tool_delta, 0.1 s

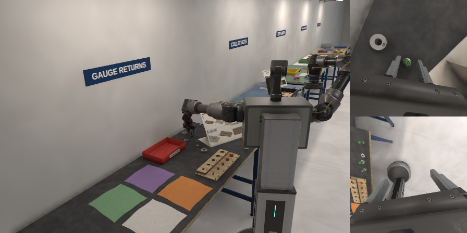R 955 563 1778, 0 100 0, 99 0 -16, 110. L 100 939 2125, 18 91 38, 90 0 -43, 42. Base. Camera 985, -2 34 94, 100 5 0

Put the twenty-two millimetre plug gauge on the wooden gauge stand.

R500500500 L501500500500501500497 B500500500
